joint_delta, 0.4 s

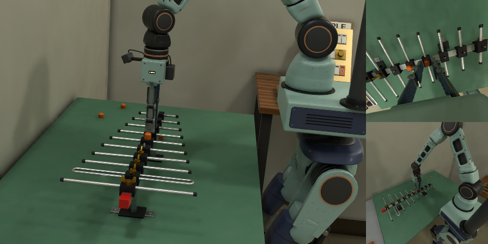R joints 1 31 22 116 -20 36 35, 449 125 139, 1 0 -100, -3 -100 0, 27. Torso joints 397. Base. Camera 275 1578 658, 6 -94 -33, -99 -9 8

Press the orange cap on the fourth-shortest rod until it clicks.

R507484508497511520491473 B500500500
